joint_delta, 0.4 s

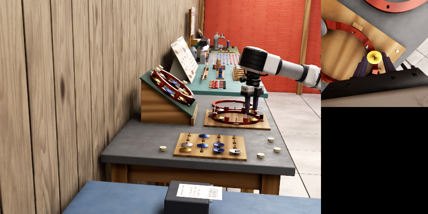R joints -20 106 91 126 78 79 -56, 521 -269 36, 0 -1 -100, -75 -66 0, 41. Torso joints 560. Base. Camera 798 1612 490, 8 -97 -23, -100 -9 1

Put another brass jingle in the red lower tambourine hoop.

R500500500500500500500513 B500500500
